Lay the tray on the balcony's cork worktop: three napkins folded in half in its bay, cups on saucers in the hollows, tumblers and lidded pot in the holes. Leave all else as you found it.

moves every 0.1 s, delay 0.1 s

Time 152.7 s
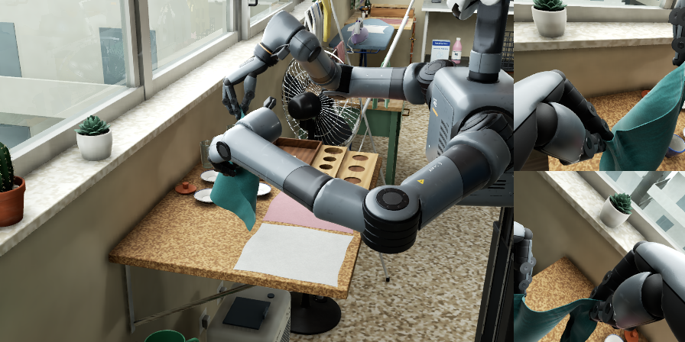C522 R493610610500600493400500500000t515544624i524552625m506554625r487548621e560609679 L491632584520578559596496473000t510456622i523455623m506446627r487453621e558612480

R507503500 L507487489489497503500
R507502500 L508487490488498503500
R507502500 L508488491488498503500
R507503500 L507487491489497503500
R507503500 L507487491489497503500
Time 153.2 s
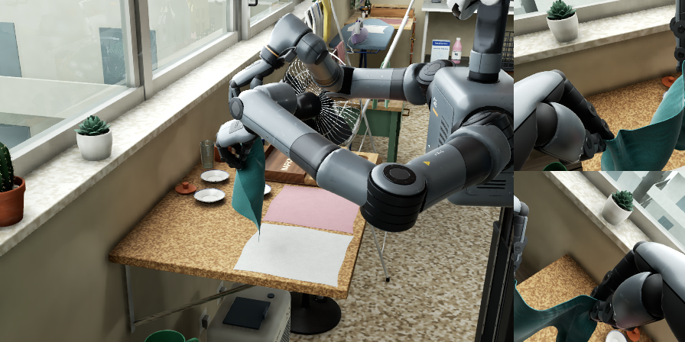C522 R497611610500600493400500500000t515544624i524552625m506554625r487548621e562611681 L494625578512590543598497479000t510456622i523455623m506446627r487453621e558601478

R507503500 L507487490489498503500
R507502500 L508488490489498503500
R507502499 L508488490488497503500
R507502499 L507487491488497503500
R507503500 L507488491489498503500
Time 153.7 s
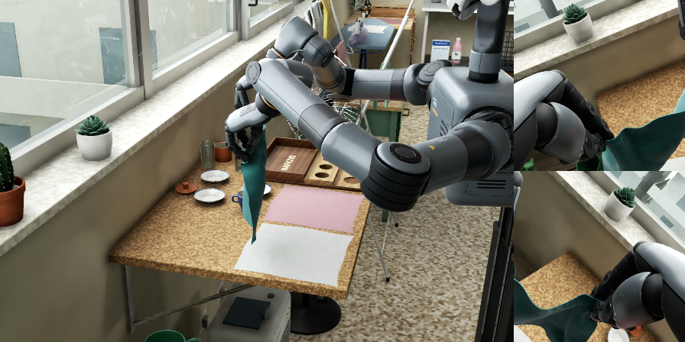C522 R501613610500600493400500500000t515544624i524552625m506554625r487548621e563612682 L498619572505597524599498485000t511456622i523455623m506446627r487453621e558592479

R506503501 L507489492490498502500
R505502500 L506491493491498502500
R504501499 L504493495493498502500
L503495496495499501500
R501500500
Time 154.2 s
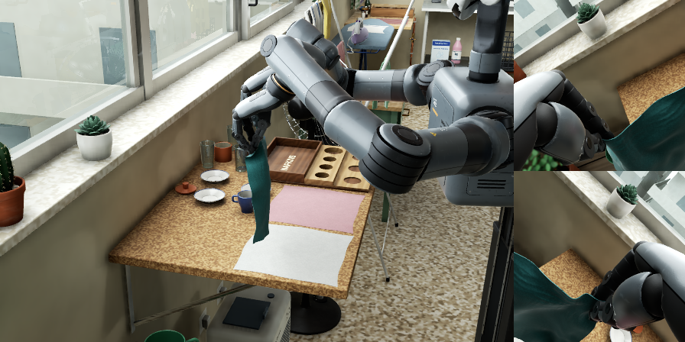C522 R503614610500600493400500500000t515544624i524552625m506554625r487548621e564613683 L501614568501600508599500489000t511456622i523455623m506446627r487453621e558587480

hold
hold
hold
R500500500500501500500
hold
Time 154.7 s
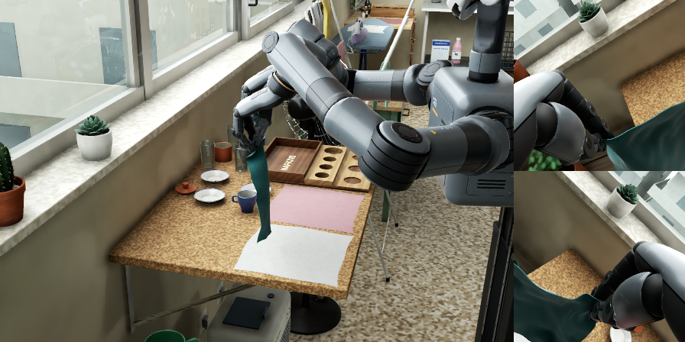C522 R503614610500600493400500500000t515544624i524552625m506554625r487548621e564613683 L501614568501600507599500489000t511456622i523455623m506446627r487453621e557587480

hold
hold
hold
hold
hold
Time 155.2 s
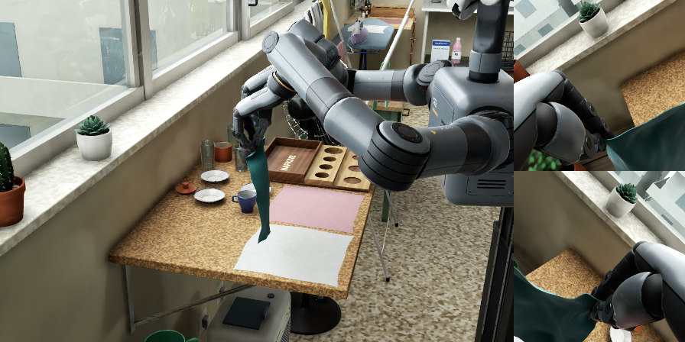C522 R503614610500600493400500501000t515544624i524552625m506554625r487548621e564613683 L501614568501600507599500488000t511456622i523455623m506446627r487453621e557587480

hold
hold
hold
hold
hold
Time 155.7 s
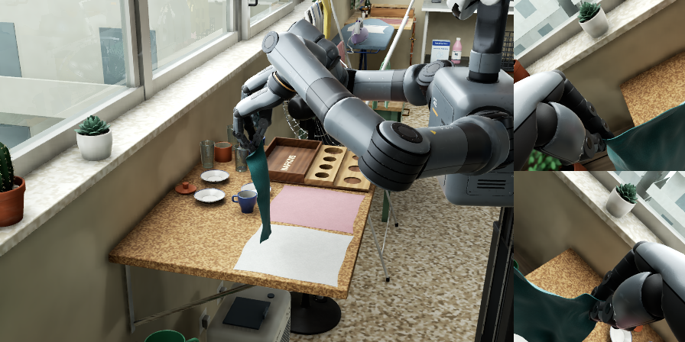C522 R503614610500600493400500501000t515544624i524552625m506554625r487548621e564613683 L501614568501600507599500488000t511456622i523455623m506446627r487453621e557587480

hold
hold
hold
hold
hold
B500500496
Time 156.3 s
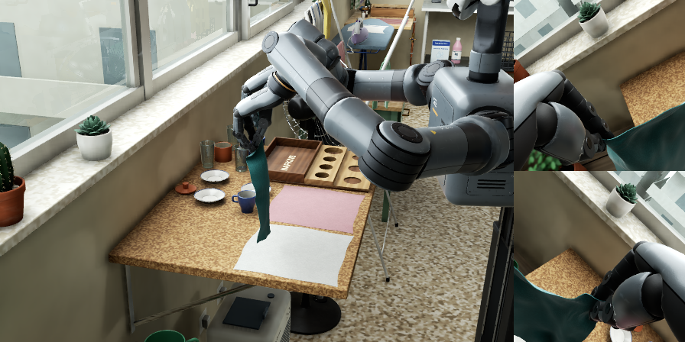C522 R503614610500600493400500501000t515544624i524552625m506554625r487548621e564613683 L501614568501600507599500488000t511456622i523455623m506446627r487453621e557587480

B500500489
B500500479
R501500502 B500500469
B500500459
L500500503 B500500451
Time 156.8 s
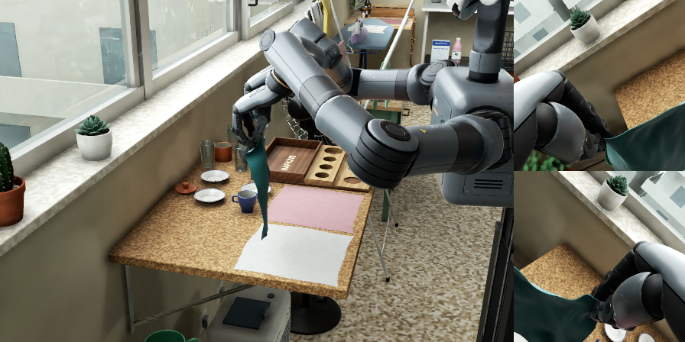C522 R506614619499600493400500508000t515544624i524552625m506554625r487548621e573613689 L500614577501600507598500482000t510456622i523456623m506445627r487453621e549587487

B500500445
R500500501 B500500439
B500500432
R501500501 L501499500 B500500427
B500500424
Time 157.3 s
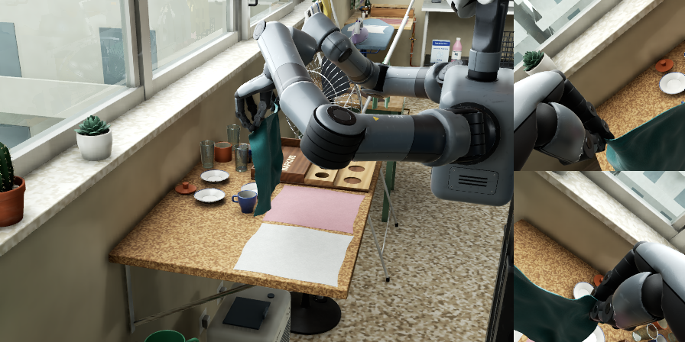C522 R518614648498600493405500530000t515544624i524552625m506553625r487548621e601613701 L503614608503600507592500460000t510455622i523457622m506445627r487453621e529587511

B500500421
B500500418
B500500417
L501500500 B500500418
B500500420
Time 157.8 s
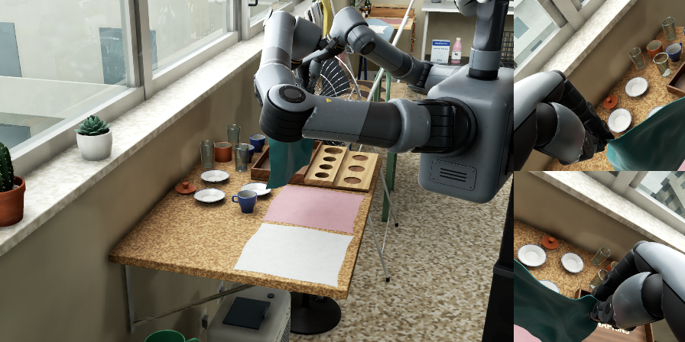C522 R543614680496600494418500557000t515544624i524552625m506553625r487548621e638613707 L517614647505600505576500435000t510455622i523457622m506444627r487453621e513587547

B500500421
B500500425
B500500431
R500499499 B500500437
B500500443
